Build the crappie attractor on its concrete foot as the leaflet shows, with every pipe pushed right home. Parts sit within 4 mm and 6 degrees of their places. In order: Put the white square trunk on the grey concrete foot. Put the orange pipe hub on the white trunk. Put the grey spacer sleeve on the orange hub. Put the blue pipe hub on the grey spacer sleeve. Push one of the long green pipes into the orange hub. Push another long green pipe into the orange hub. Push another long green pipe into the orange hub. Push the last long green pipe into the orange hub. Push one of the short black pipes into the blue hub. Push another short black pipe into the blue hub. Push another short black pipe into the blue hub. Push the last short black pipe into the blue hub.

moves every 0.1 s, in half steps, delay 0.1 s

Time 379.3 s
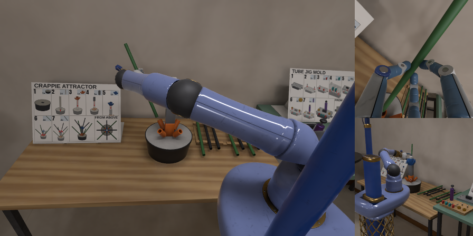C532 R462596477509540591588454512021t500485647i517511647m483510647e509555359

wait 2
R506502498
R512502496
R511500494
R508500497
R506506495
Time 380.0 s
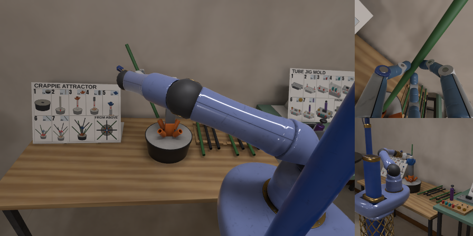C532 R464597477508540591588454512021t500485647i517511647m483510647e508554357

R508510494
R509512493
R509514493
R510520490499500498500
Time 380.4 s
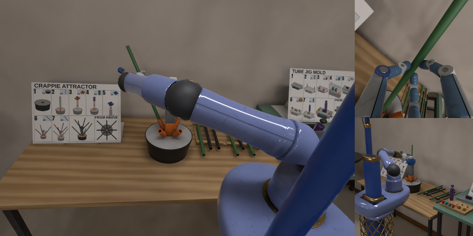C532 R466599476508539591588454512021t500485647i517511647m483510647e508554355

R510526487500500497500
R512530486499500496500
R515532486499500496500e496506485
R515526486
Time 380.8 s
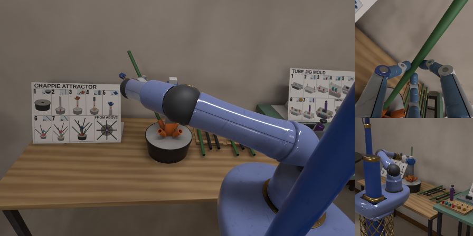C532 R467604473509540591587452512021t500485647i517511647m483510647e507556352

R513520490
R508512494
R505508496
R503506498
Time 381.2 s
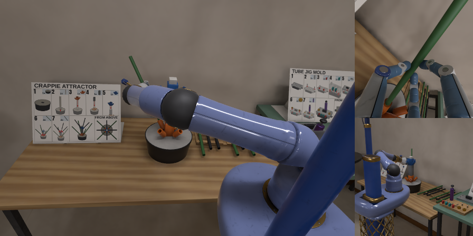C532 R470608471509539591587452512021t500484647i517511647m483510647e506557349

hold
Rt500504499i499499499m500499499
Rt500506498i499498498
Rt500505499
R497506502t500502499i499498499
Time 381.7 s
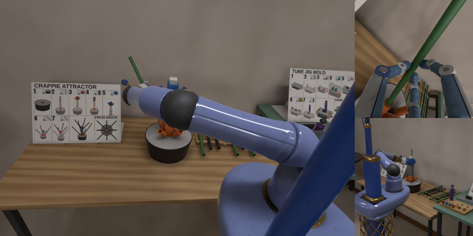C532 R470609471509539591587452512023t500484647i518512647m483512647e506557349

R495508507t500500499i499499500m500499500
R497508505t500499499i500499500m499499500
Rt500498499i501500500m497500500
Rt500498500i502501500
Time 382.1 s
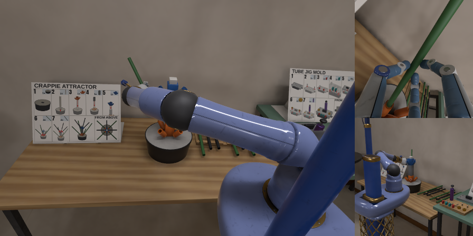C532 R469610472510540591587451512024t500483647i518512647m484512647e506558351

Rt500493500i505502500m493502501
Rt500491500i507503500m490503500
Ri504502500m491503500
Ri501500500m496501500
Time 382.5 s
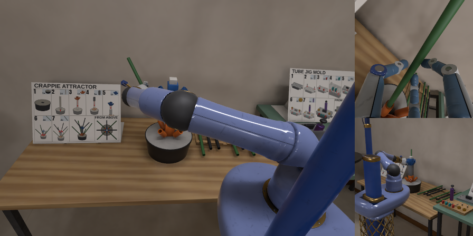C532 R469610472509540591587451512034t500476647i522513647m478514647e506559351

Rt500499500m501499500
R500494487m503499500
R497486470
R490474462498498501500
